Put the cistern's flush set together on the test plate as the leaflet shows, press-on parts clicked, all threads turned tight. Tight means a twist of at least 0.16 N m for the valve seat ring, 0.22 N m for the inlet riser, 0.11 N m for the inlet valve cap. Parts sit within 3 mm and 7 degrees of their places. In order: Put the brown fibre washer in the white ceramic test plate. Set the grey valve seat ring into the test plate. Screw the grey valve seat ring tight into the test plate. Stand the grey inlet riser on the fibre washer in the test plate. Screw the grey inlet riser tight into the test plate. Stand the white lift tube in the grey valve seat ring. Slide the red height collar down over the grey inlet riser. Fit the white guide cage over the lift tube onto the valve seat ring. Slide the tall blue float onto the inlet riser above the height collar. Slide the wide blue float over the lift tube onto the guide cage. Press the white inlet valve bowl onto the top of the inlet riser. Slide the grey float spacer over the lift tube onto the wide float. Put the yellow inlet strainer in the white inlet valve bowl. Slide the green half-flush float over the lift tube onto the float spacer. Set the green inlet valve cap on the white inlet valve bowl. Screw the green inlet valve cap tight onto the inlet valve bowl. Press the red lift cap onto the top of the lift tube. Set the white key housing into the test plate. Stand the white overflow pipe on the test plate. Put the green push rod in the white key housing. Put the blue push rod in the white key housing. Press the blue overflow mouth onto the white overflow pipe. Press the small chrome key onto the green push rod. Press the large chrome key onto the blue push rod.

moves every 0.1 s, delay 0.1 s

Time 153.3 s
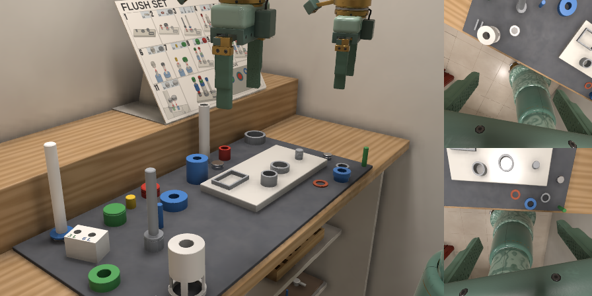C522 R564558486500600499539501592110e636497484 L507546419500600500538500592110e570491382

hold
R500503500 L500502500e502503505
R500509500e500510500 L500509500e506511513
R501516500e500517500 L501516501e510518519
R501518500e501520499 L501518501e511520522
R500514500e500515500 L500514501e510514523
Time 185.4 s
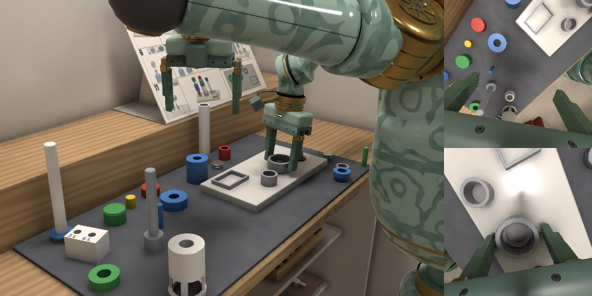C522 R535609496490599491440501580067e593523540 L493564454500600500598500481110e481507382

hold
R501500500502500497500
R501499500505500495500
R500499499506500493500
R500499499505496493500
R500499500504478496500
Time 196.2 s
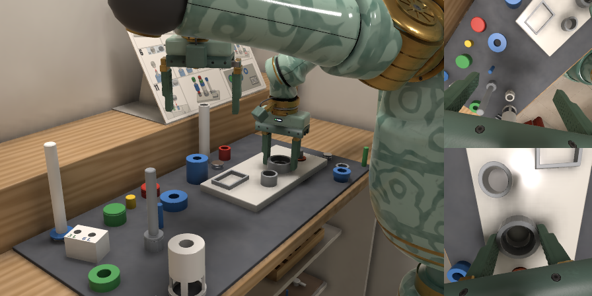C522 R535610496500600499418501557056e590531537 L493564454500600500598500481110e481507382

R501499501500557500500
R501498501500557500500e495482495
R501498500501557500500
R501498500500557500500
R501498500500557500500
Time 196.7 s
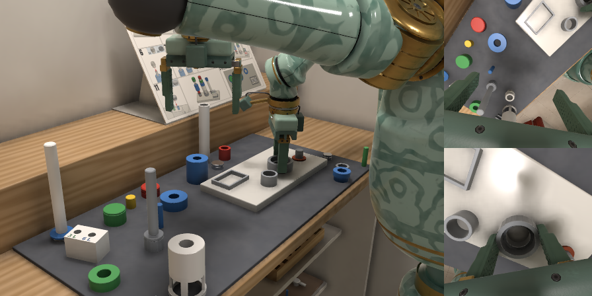C522 R535610496500600499507501600056e588523535 L493563454500600500598500481110e481507382

R501498500500557500500
R501498500500557500500
R501498500500557500500
R501498499500556500500e493482488
R501498499500552500500
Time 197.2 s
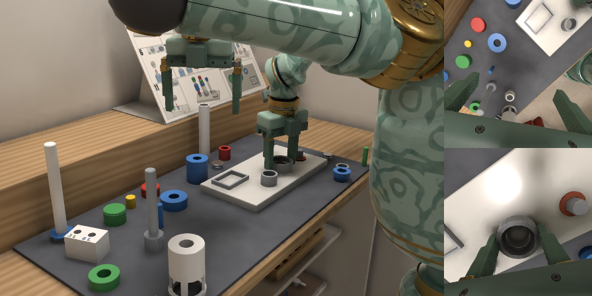C522 R535610496500600499589500545056e585516532 L493564454500600500598500481110e481507382

R500498499500534500500
R500498499500514500500
hold
hold
R500498499500499500511
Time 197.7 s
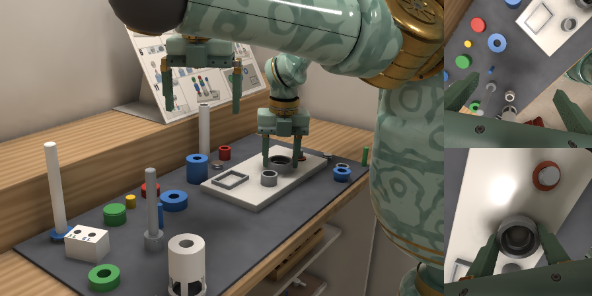C522 R535611496500600499600500495056e584511528 L493564454500600500598500481110e481507382

hold
hold
hold
R501500501500496500500
R501500500500477500500
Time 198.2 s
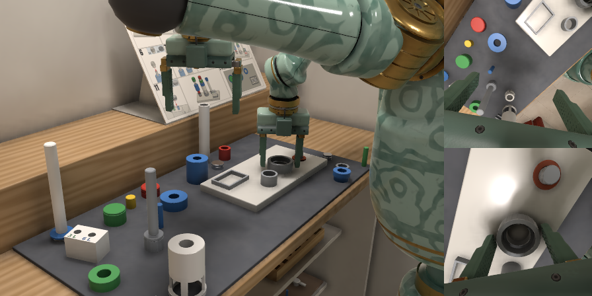C522 R535610496500600499600500496067e584511528 L493564454500600500598500481110e481507382

R501499500500457500500
R501500500500446500500
R501500500500443500500
R500500499500443500500
R500500500500443500500
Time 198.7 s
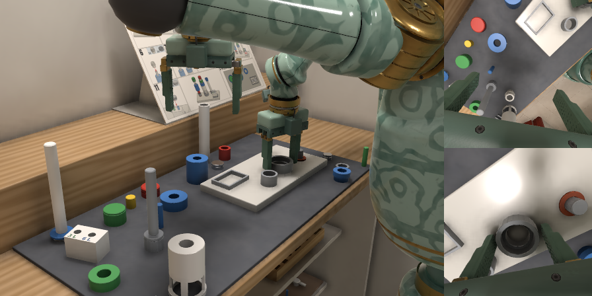C522 R535610496500600499578500563067e586517533 L493564454500600500598500481110e481507382

R500500500501443500500
R501500500501443500500
R501500500500443500500
R501500500500443500500
R500500500500443500500
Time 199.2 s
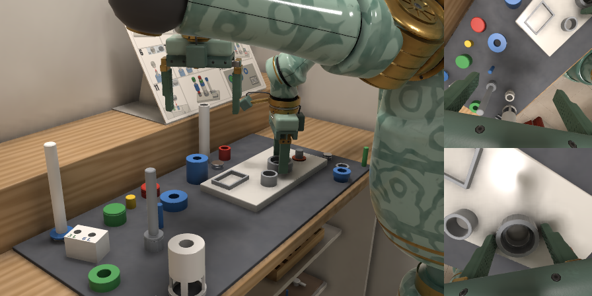C522 R535610496500600499486501599067e589526536 L493564454500600500598500481110e481507382

R500500499500443500500
R500500500500444500500
R501500500501443500500
R501500499501444500500
R500499499500443500500
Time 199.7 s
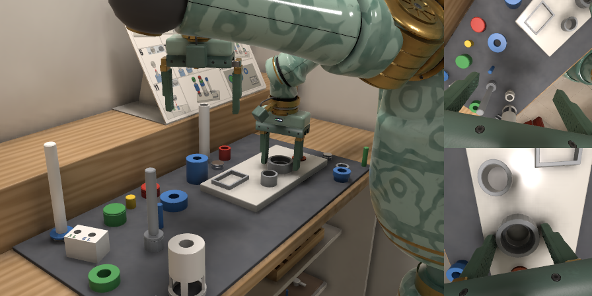C522 R535610496500600499408501539067e591533538 L493564454500600500598500481110e481507382

R500500500500443500500
R501500500500443500500
R501500500500443500500
R501500500500443500500
R500499500500443500500
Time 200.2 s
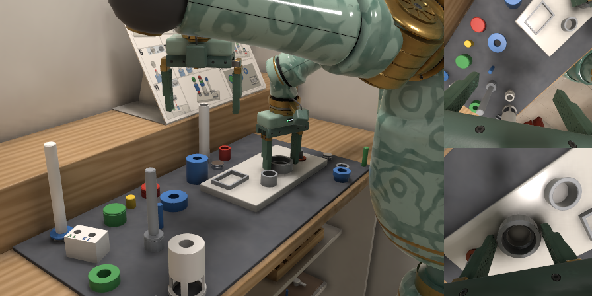C522 R536610496501600499419500441067e593539538 L493564454500600500598500481110e481507382

R500499499500443500500
R500500500500443500500
R500500500500447500500
R501500500500466500500
hold
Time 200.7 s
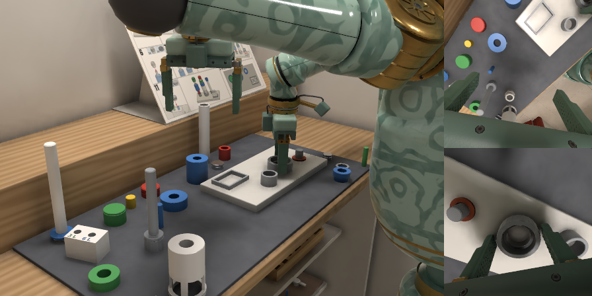C522 R535610496501600499506499400067e594545537 L493564454500600500598500481110e481507382

hold
R500500500500500500500
R500500500500500500460
R500499499500500500460
R500499499500500500460
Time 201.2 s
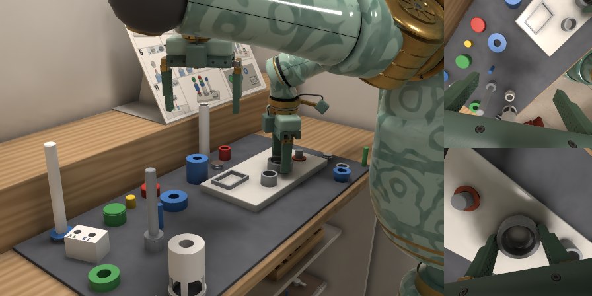C522 R535610496501600499518499402057e594546537 L493564454500600500598500481110e481507382

R500499500500500500490
R500499500500512501490
R500499500500534501490
R500499500500551500500e496487502
R500499500500556500500
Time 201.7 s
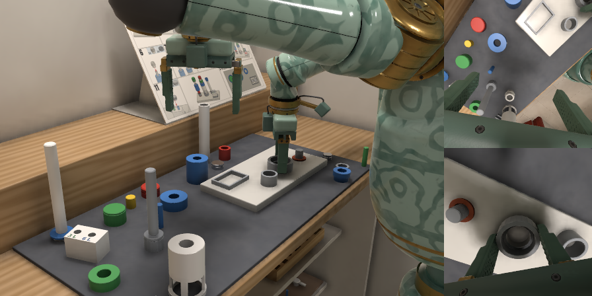C522 R535610496500600499487499401057e594545538 L493564454500600500598500481110e481507382

R500499500500557500500
R500499501500557500500
R500499501501557500500
R500499501501557500500
R500499501500557500500
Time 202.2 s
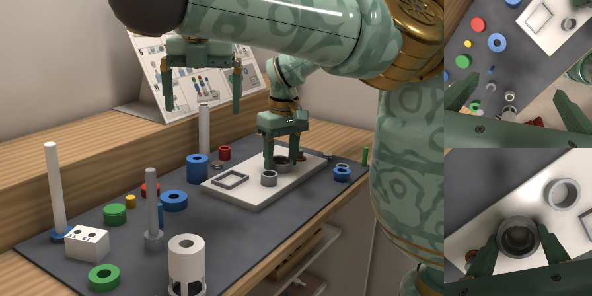C522 R535610495500600499408500460057e592538538 L493563454500600500598500481110e481507382

R501499501500557500500
R501499501501557500500
R501499501501557500500
R501499501500557500500
R501498501500557500500
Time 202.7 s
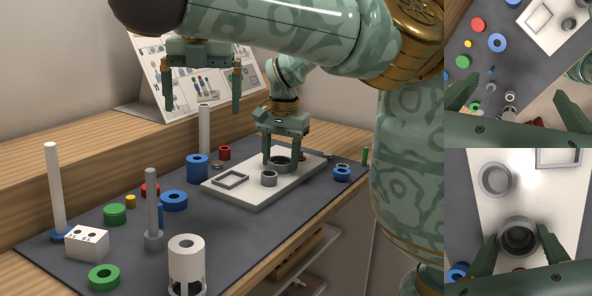C522 R535610496500600499418501557057e590532537 L493564454500600500598500481110e481507382

R502498501500557500500
R502498501500557500500e495482496
R502498501500558500500
R502498500500557500500
R502498500500557500500
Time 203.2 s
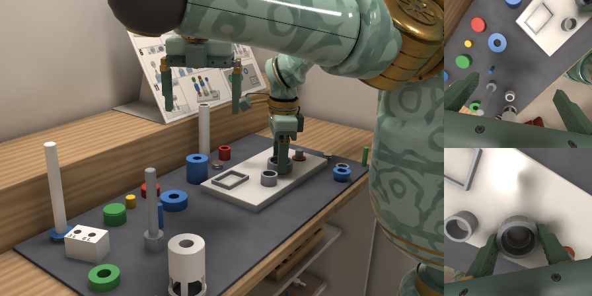C522 R535611496500600499507501600057e588525536 L493564454500600500598500481110e481507382

R502498500500557500500
R502498500500557500500
R502498499500557500500
R501498499500557500500
R501498499500557500500e494480488
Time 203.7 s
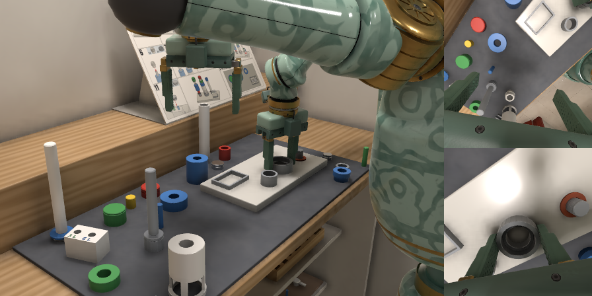C522 R535611496500600499589500545057e586517532 L493564454500600500598500481110e481507382

R501498499500545500500
R501498499500523500500
hold
hold
R500497499500500500500
hold
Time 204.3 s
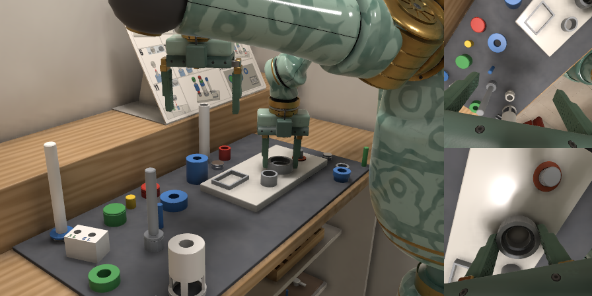C522 R535611496501600499600499496057e584512529 L493564454500600500598500481110e481507382

hold
R500497499500500500511
hold
hold
R501500500
R501501500500488500500
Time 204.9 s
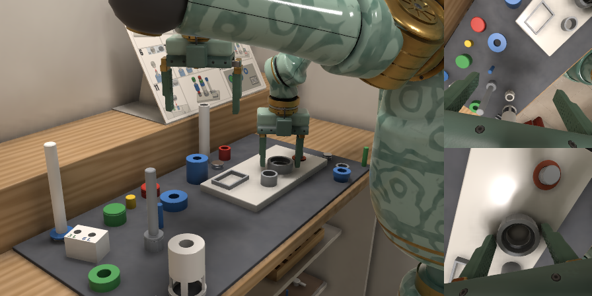C522 R535610496500600499600500496068e584512529 L493563454500600500598500481110e481507382

R501500500500467500500
R501500500500450500500
R501500501500444500500
R501500500500444500500
R501500500500445500500
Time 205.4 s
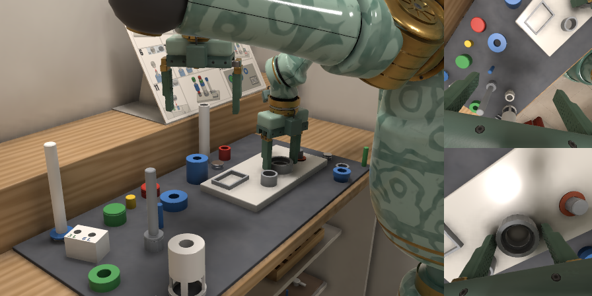C522 R535610496500600499578500562068e586517532 L493564454500600500598500481110e481507382

R501500500500444500500
R500500500500444500500
R500500500501444500500
R500500500501444500500
R501500499500444500500
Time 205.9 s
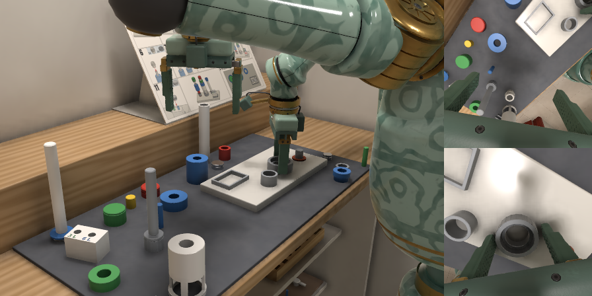C522 R535610496500600499489501599068e589525536 L493564454500600500598500481110e481507382

R501500499500444500500
R501500500500444500500
R500500500501444500500
R500500500501445500500
R500500500500445500500
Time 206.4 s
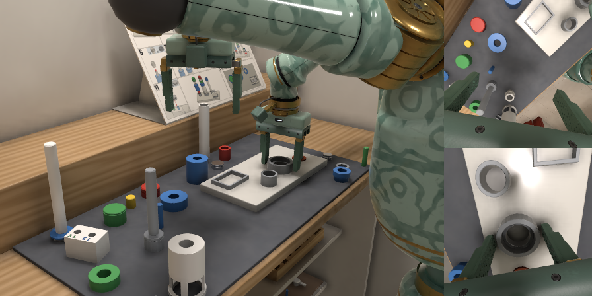C522 R535610496500600499410501543068e591533538 L493564454500600500598500481110e481507382

R501500500500444500500
R501499500500443500500
R501500500500444500500
R500500500500444500500
R500500500500444500500
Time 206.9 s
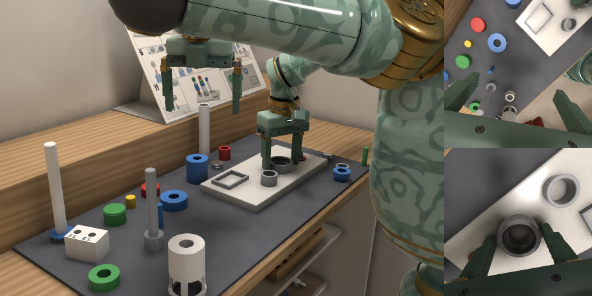C522 R536610496501600499415500447068e593539538 L493564454500600500598500481110e481507382

R500500499500444500500
R500499499500456500500
R501500500500478500500
hold
R500500500
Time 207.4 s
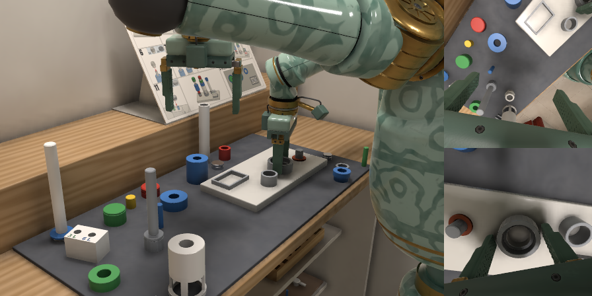C522 R535610496501600499470499405068e594543538 L493564454500600500598500481110e481507382

hold
R500499499500500500460
R501499500500500501460
R501499500500500501490
R501499500500500500490
R501499500500512500490
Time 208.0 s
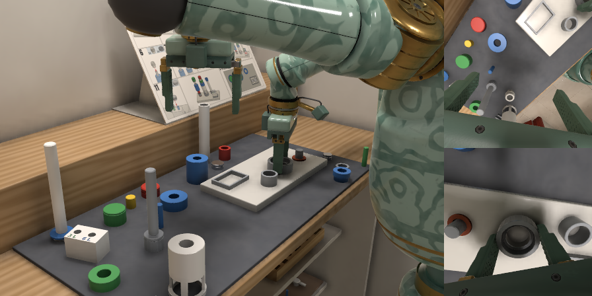C522 R535610496500600499470499405056e594543538 L493564454500600500598500481110e481507382

R501499500500534500500
R501499500500550500500
R501499500500556500500e496485501
R501499501500557500500
R501499501500557500500
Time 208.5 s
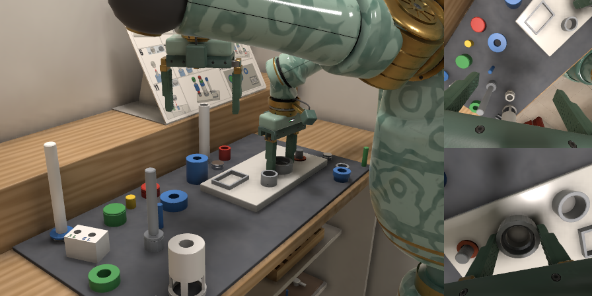C522 R535610496500600499421500439056e593540538 L493564454500600500598500481110e481507382

R501499501500557500500
R501499501500556500500
R501499501500557500500
R501499501500557500500
R501499501500557500500
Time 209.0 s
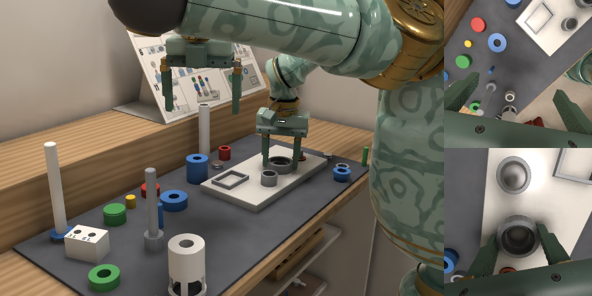C522 R535611496500600499406501535056e591533538 L493564454500600500598500481110e481507382

R501499501500557500500
R501499501500557500500
R501499501500557500500
R501499500500557500500e495481495
R501498500500557500500
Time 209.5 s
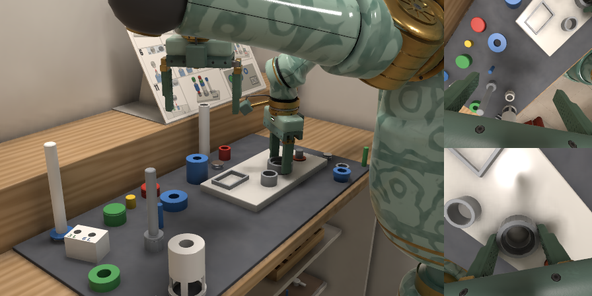C522 R535611496500600499480501598056e589527536 L493564454500600500598500481110e481507382

R501498500500551500500
R501498500500540500500
R501498500500528500500
R501498500500520500500
R501498500500515500500
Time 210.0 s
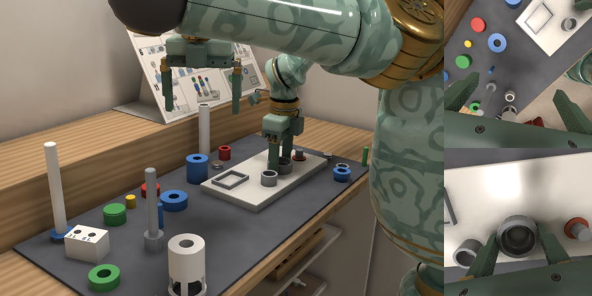C522 R535611496500600499557501582056e587520534 L493564454500600500598500481110e481507382

R501498500500514500500
R501498500500514500500
R501498500500513500500
R501498500500513500500
R501498500500514500500
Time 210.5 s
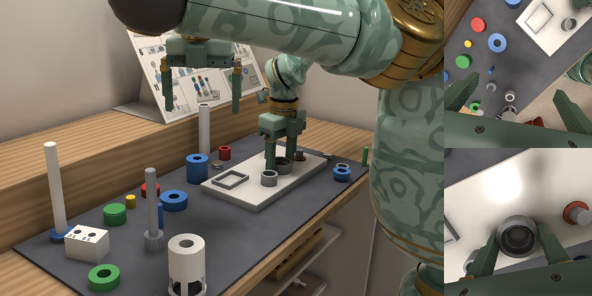C522 R535611496500600499576500565056e586519533 L493564454500600500598500481110e481507382

R501498500500514500500
R501498500500514500500
R501498500500513500500
R501498500500510500500
R501498500500506500500
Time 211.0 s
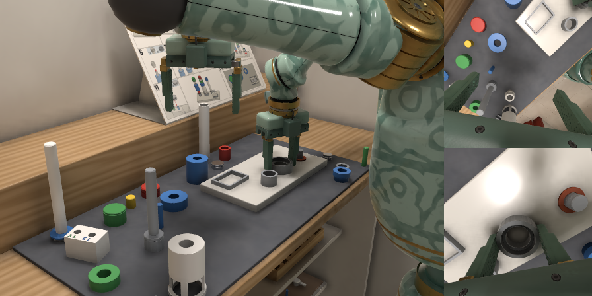C522 R535611496500600499589500546056e585517532 L493564454500600500598500481110e481507382

R501498500500505500500
R501499500500500500500
hold
hold
hold
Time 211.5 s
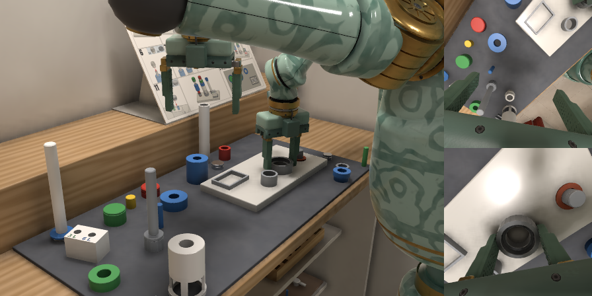C522 R535611496500600499591500541056e585516532 L493564454500600500598500481110e481507382

hold
R501499500500499500512
hold
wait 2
L500499499500500500495
R500493500 L498497497
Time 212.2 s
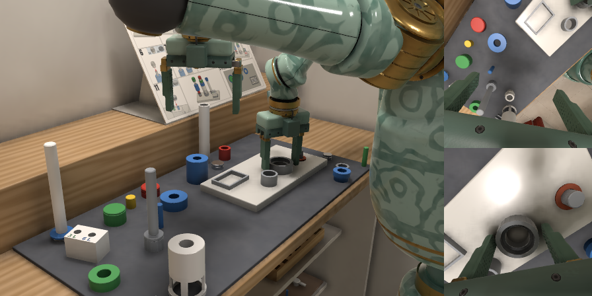C522 R536611496500600499591500542068e585516532 L493564454500600500598500481110e481507382

R501485502 L496494493500500500480
R502478508 L488498483
R503476516 L480506472500500501476
R504473524 L474513464499500501500
R505471529 L472515460499500501477
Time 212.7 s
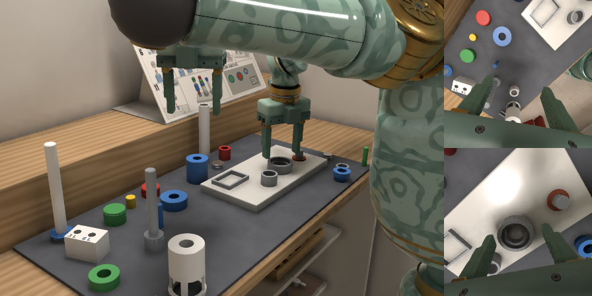C522 R536603500500600499591500542068e588511534 L488563448500600500598500481061e483511374

R506468535 L471517460499500501500
R507466538 L472517461499500501494
R507465540 L479517470
R507464541 L487516482499500501500
R507465541 L494511493
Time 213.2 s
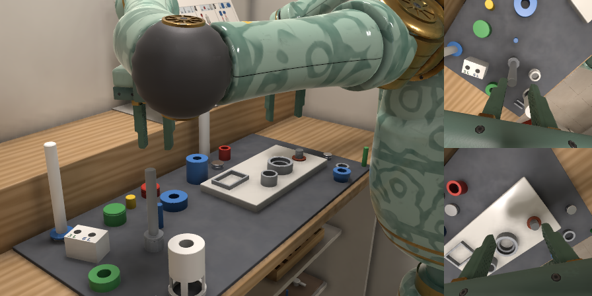C522 R539586518500600499591500542068e601502543 L473572429500600500598500481032e491523359

R507465541 L498504498
R507465540
R507464540
R507464541
R508465541
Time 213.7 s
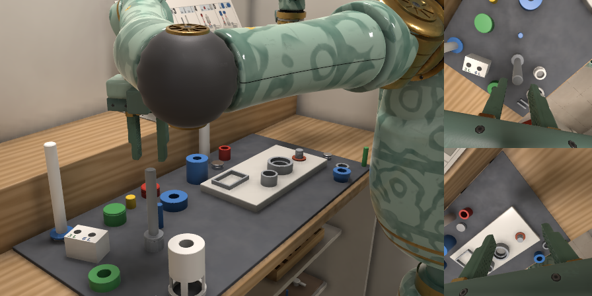C522 R542568539500600499591501542068e613496548 L472575427499600499598501481032e492525357

R508464541
R507465539
R505472532
R504481523
R503490512
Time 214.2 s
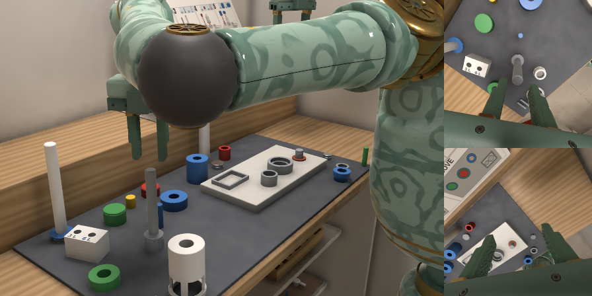C522 R546551559500600499591501542068e618492549 L472574427499600499598501481032e492524358

hold
hold
hold
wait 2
R500500499
hold
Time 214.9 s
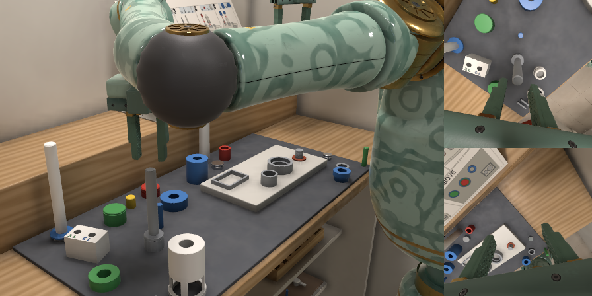C522 R546548562500600499591500542068e618492549 L472575427499600499598501481032e492524358

hold
R500500500
hold
L501500499
L500505499
L500511500
L500519500
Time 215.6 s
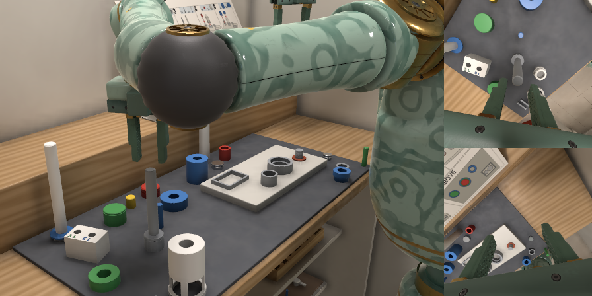C522 R546548562500600499591500542068e618492549 L472576427499600499598501481032e492525357

L500525499
L500526499500500501500
L500523499
L500516500
L500508500
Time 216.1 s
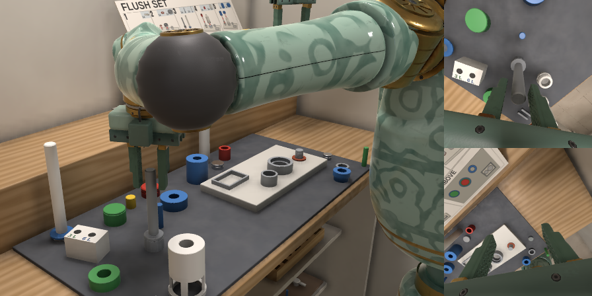C522 R546548562500600499591500542068e618492549 L472588427498600499598501481032e492525358

L501504500
hold
hold
L500499500500500500468
hold
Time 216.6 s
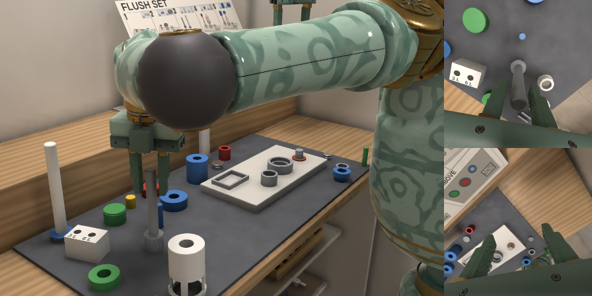C522 R546548562500600499591500542068e618492549 L472590427498600499598501481032e492525358

hold
hold
hold
L501492500500499500500
L502484501500497500500
L508480508500494500500
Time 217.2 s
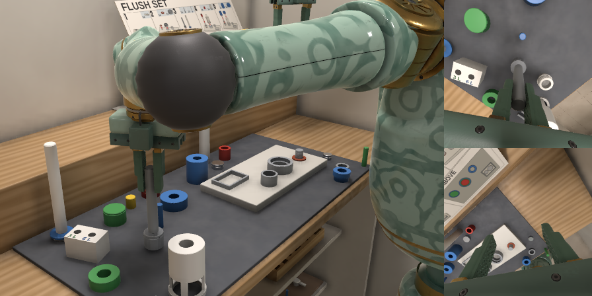C522 R546548562500600499591500542068e618492549 L472588427498600499598501482017e492525358

L514480516500491500500
L518484521500490500500
L520488524500489499500
L523491527500488499500
L526492530500487500500
